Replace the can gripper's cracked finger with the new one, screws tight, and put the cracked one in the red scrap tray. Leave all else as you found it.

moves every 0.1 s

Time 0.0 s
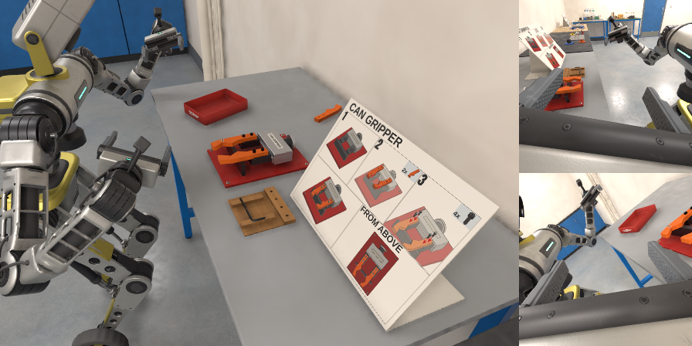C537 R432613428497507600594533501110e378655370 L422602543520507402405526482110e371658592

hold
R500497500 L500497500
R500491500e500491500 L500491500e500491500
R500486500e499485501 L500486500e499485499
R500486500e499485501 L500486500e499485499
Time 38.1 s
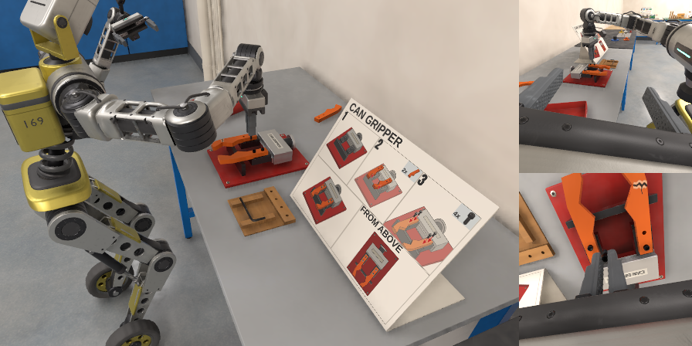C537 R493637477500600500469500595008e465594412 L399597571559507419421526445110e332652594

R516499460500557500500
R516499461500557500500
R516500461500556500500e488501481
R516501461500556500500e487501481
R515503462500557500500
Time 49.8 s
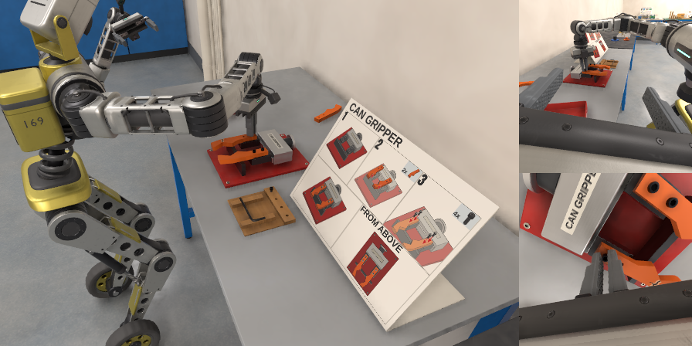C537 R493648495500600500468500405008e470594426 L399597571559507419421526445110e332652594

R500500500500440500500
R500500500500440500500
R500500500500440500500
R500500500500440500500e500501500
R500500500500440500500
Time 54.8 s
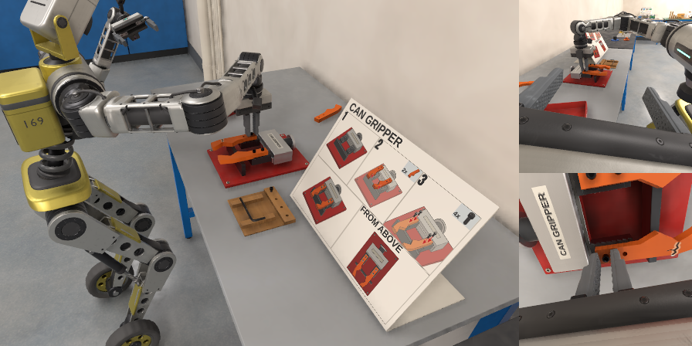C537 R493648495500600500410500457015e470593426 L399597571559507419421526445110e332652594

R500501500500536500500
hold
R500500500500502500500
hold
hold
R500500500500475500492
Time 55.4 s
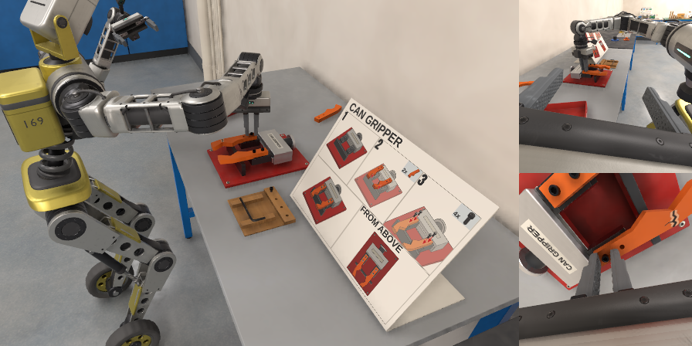C537 R493648495500600500400500498015e470593426 L399597571559507419421526445110e332652594

R500500500500451500500
R500500500500441500500
R500500500500440500500
R500500500500439500497e500500500
R500500500500440500505
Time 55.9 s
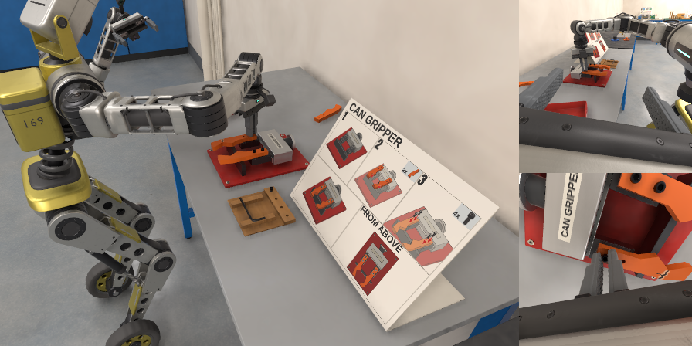C537 R493648495500600500449500414009e470594426 L399597571559507419421526445110e332652594

R500500500500440500500
R500500500500440500500
R500500500500440500500
R500500500500440500500
R500500500500440500500e500498501
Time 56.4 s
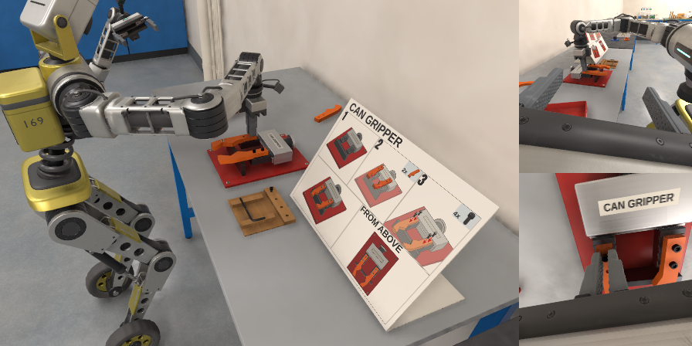C537 R493648495500600500553500415009e471596426 L399597571559507419421526445110e332652594

R500500500500440500500
R500500500500440500500
R500500500500440500500
R500500500500440500500
R500500500500440500500
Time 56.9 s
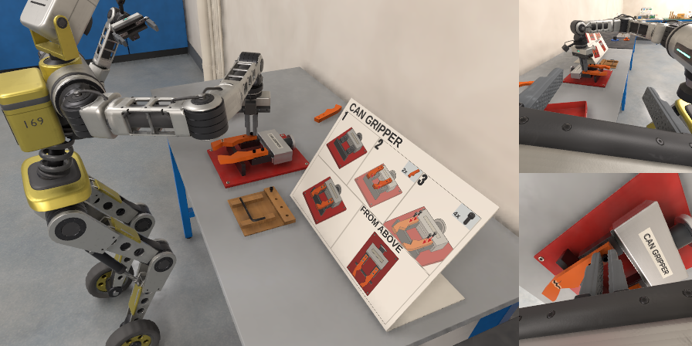C537 R493648495500600500600500510009e471596426 L399597571559507419421526445110e332652594

R500500500500440500500
R500500500500440500500e500500500
R500500500500439500500
R500500500500439500500
R500500500500440500500
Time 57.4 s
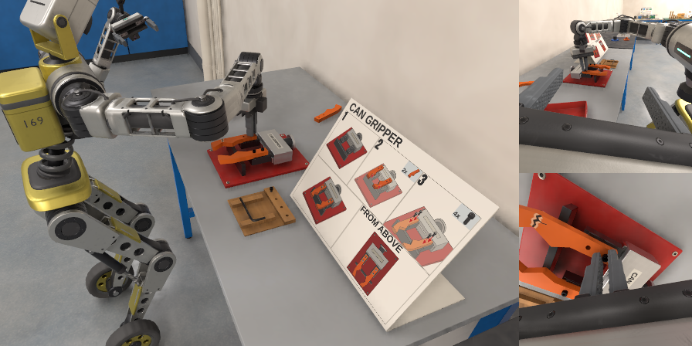C537 R493648495500600500535500594009e471597426 L399597571559507419421526445110e332652594

R500500500500440500500
R500500500500440500500e500497501
R500500500500440500500
R500500500500440500500
R500500500500444500500
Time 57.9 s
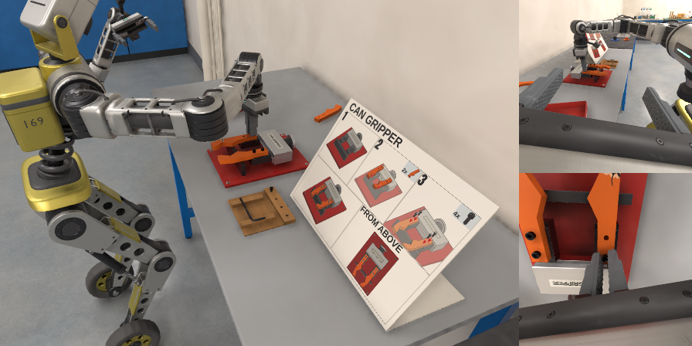C537 R493648495500600500432500573009e471597426 L399597571559507419421526445110e332652594

R500500500500464500500
hold
R500500500500498500500
hold
R500500500500504500514
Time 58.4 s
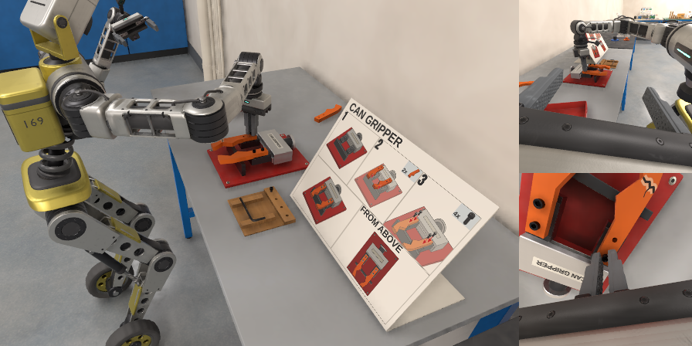C537 R493648495500600500412500548009e471598426 L399597571559507419421526445110e332652594

R500500500500525500506
R500500500500547500500
R500500500500558500500
R500500500500560500500e500497501
R500500500500560500500
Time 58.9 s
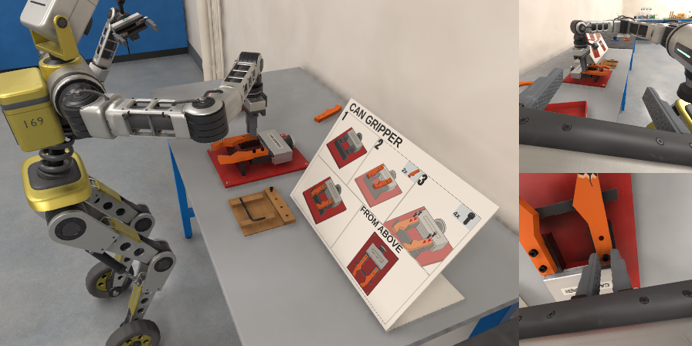C537 R493648495500600500473500596015e471597426 L399597571559507419421526445110e332652594

R500500500500560500500
R500500500500560500500
R500500500500560500500e499496498
R500499500500560499500
R500499500500560499500
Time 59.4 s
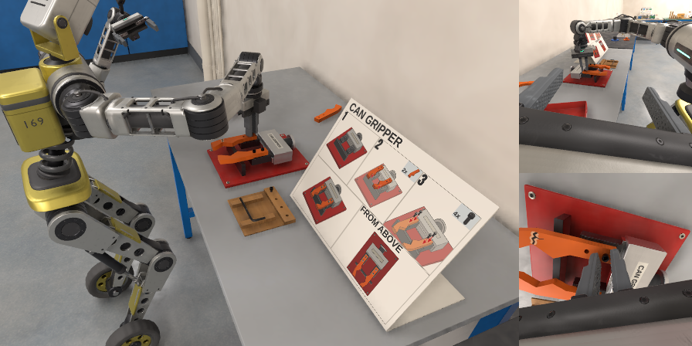C537 R493648495500600500574500567015e471596426 L399597571559507419421526445110e332652594

R500500500501560500500
R500500500501560500500
R500500500500560500500
R500500501500560500500e500497501
R500500501500560500500
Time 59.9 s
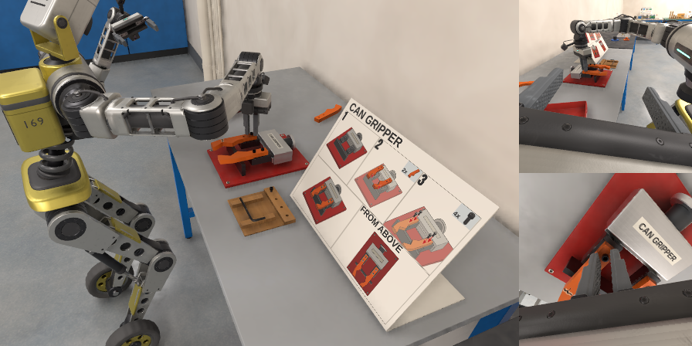C537 R493648495500600500593500464015e471596426 L399597571559507419421526445110e332652594

R500500500500560500500
R500501499500560500500e499497498
R500500500500560500500
R500499500500560500500
R500500500500560500500
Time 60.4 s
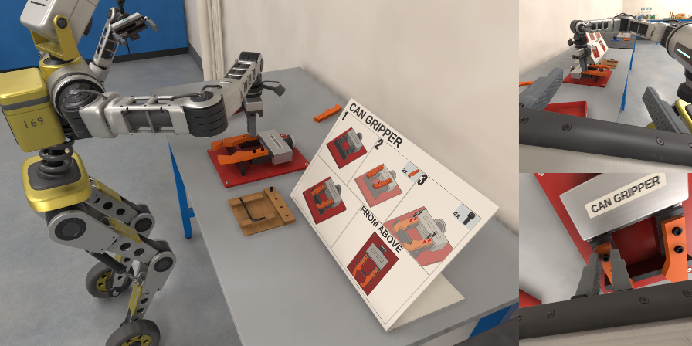C537 R493648495500600500510500400015e470595426 L399597571559507419421526445110e332652594

R500500500500560499500
R500500500500560500500e499494499
R500500500500561500500
R500500500500561500500
R500500500500560500500
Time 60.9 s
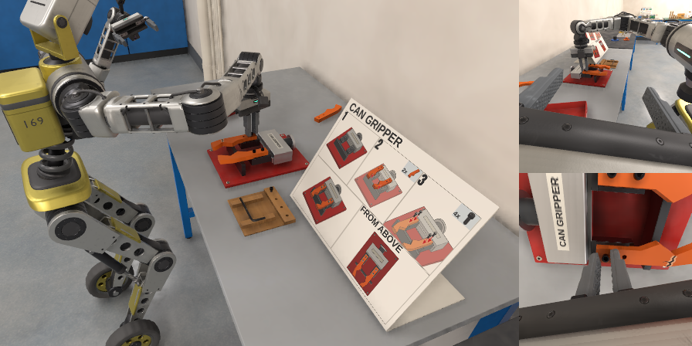C537 R493648495500600500415500448015e470593426 L399597571559507419421526445110e332652594

R500500500500556500500
R500500500500535500500
R500500500500513500500
hold
hold
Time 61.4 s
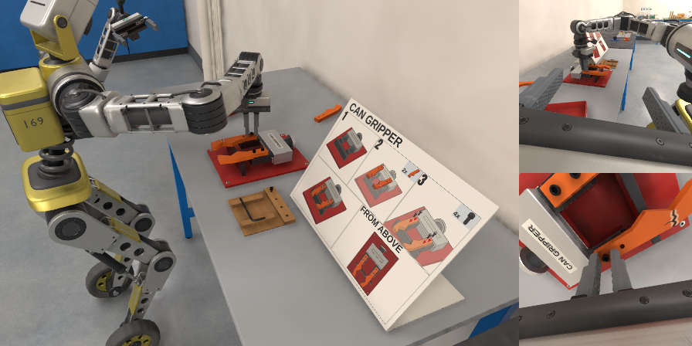C537 R493648495500600500400500499015e470593426 L399597571559507419421526445110e332652594

R500500500500475500492
R500500500500451500500
R500500500500441500500
R500500500500440500500e500498501
R500500500500439500500
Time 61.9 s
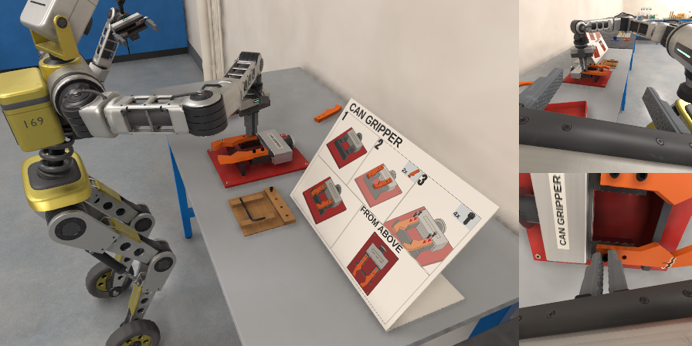C537 R493648495500600500423500436009e470593426 L399597571559507419421526445110e332652594

R500500500500440500500
R500500500500440500500
R500500500500440500500
R500500500500440500500
R500500500500440500500
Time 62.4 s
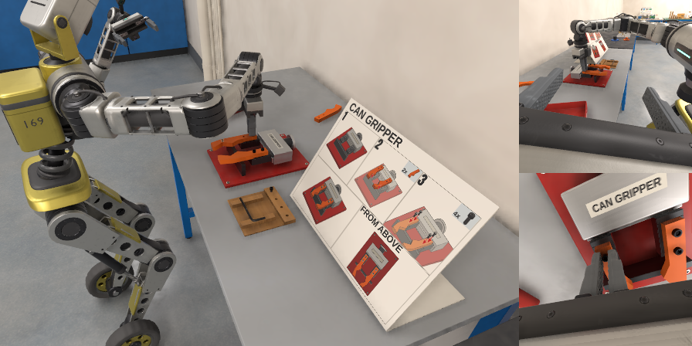C537 R493648495500600500534500406009e470595426 L399597571559507419421526445110e332652594

R500500500500440500500e500500500
R500500500500440500500
R500500500500440500500
R500500500500440500500
R500500500500440500500
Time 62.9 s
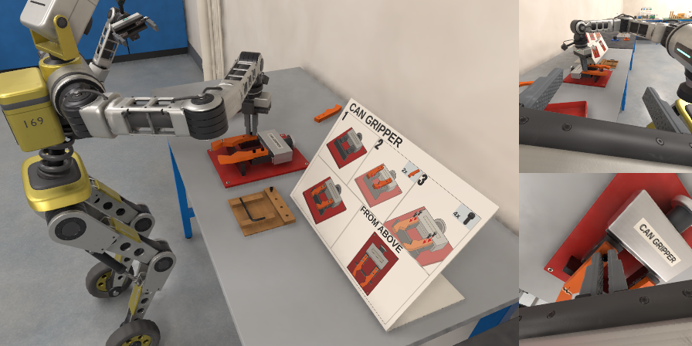C537 R493648495500600500599500488009e471596426 L399597571559507419421526445110e332652594

R500500500500440500500e500498501
R500500500500440500500
R500500500500439500500
R500500500500439500500
R500500500500440500500
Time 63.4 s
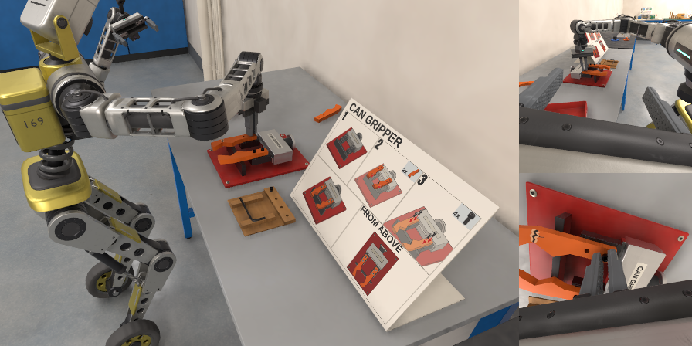C537 R493647495500600500555500584009e471597426 L399597571559507419421526445110e332652594

R500500500500440500500
R500500500500440500500
R500500500500440500500e500499500
R500500500500440500500
R500500500500440500500
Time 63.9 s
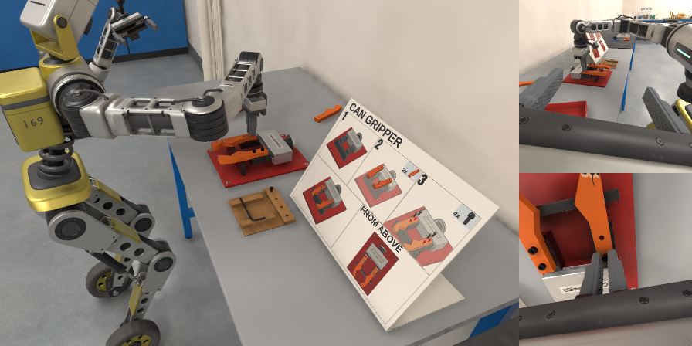C537 R493647495500600500450500587009e471597426 L399597571559507419421526445110e332652594

R500500500500444500500
R500500500500464500500
hold
hold
hold
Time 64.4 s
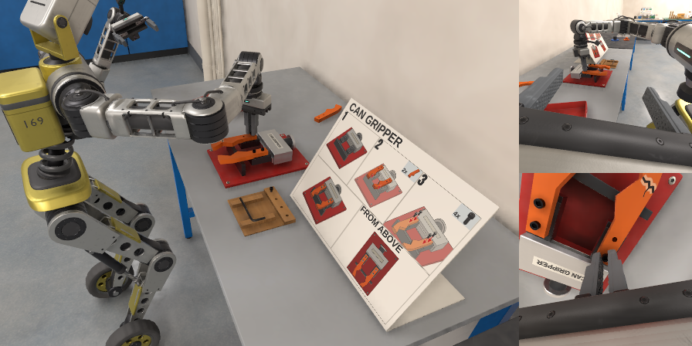C537 R493647495500600500413500548009e471598426 L399597571559507419421526445110e332652594

R500500500500525500506
R500500500500549500500e500496501
R500500500500559500500
R500500500500560500500
R500500500500560500500
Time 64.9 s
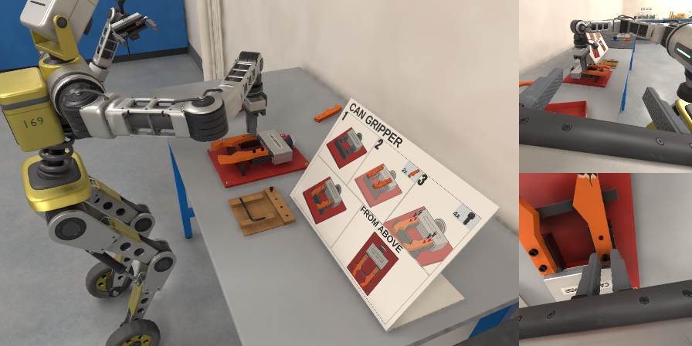C537 R493647495500600500473500596015e471597426 L399597571559507419421526445110e332652594

R500500500500560500500
R500500500500560500500e500497501
R500500500500560500500
R500500500500560500500
R500500500500560500500
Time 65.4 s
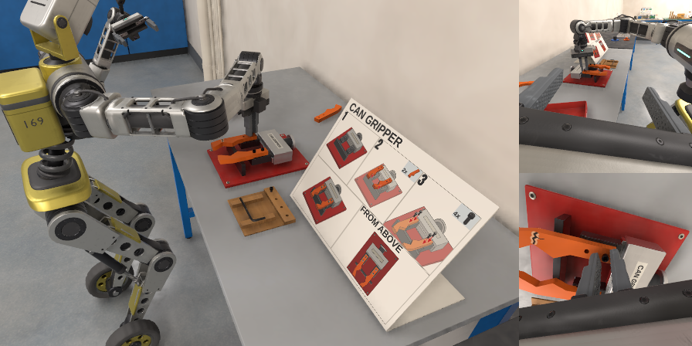C537 R493647495500600500574500567015e471597426 L399597571559507419421526445110e332652594

R500500500500560499500
R500500500500560499500e499496498
R500500500501560500500
R500500500501560500500
R500500500500560500500
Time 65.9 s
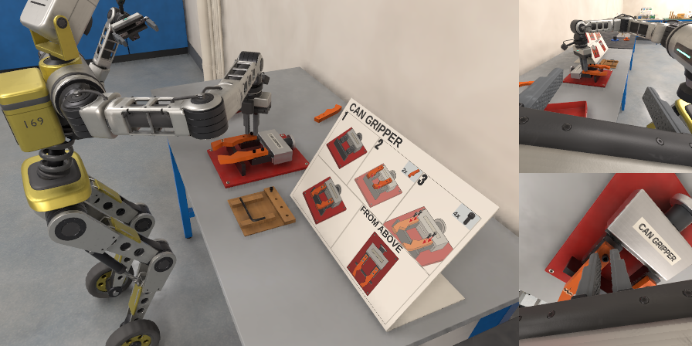C537 R493647495500600500593500464015e471596426 L399597571559507419421526445110e332652594

R500500500500560500500
R500500500500561500500e499494499
R500500500500561500500
R500499500500560500500
R500500500500560500500
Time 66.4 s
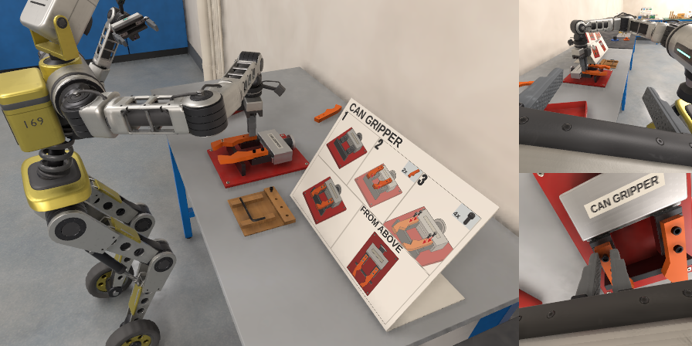C537 R493647495500600500509500400015e470594426 L399597571559507419421526445110e332652594

R500500500500560500500
R500500500500560500500
R500500500500560500500
R500500500500560500500e499495499
R500500500500560500500
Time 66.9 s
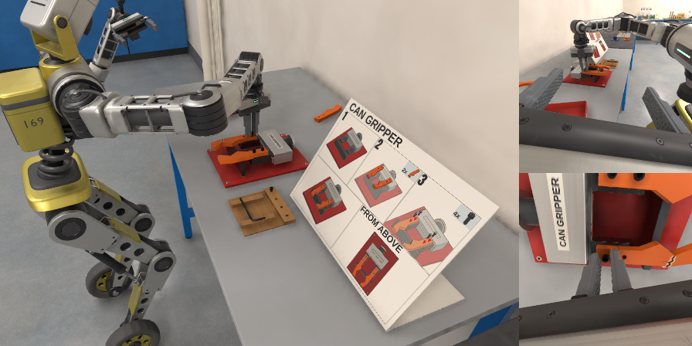C537 R493647495500600500415500447015e470593426 L399597571559507419421526445110e332652594

R500500501500556500500
R500500500500536500500
hold
hold
hold
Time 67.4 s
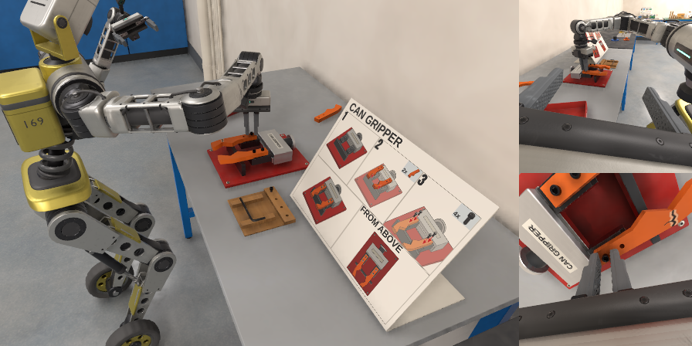C537 R493647495500600500400500498015e470593426 L399597571559507419421526445110e332652594

R500500500500475500492
R500500500500451500500
R500500500500441500500
R500500500500440500500e500500500
R500500500500440500500
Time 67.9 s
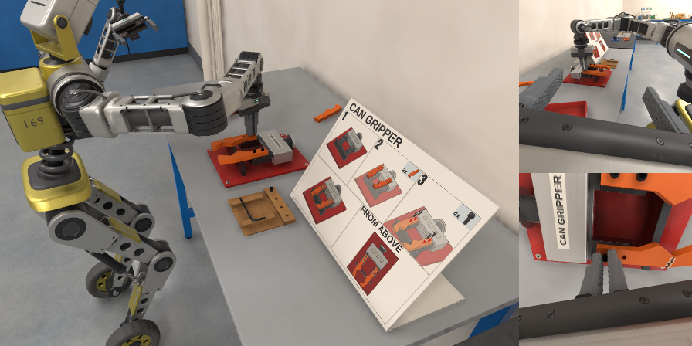C537 R493647495500600500431500428009e470594426 L399597571559507419421526445110e332652594

R500500500500440500500
R500500500500440500500
R500500500500440500500
R500500500500440500500
R500500500500440499500e500500500
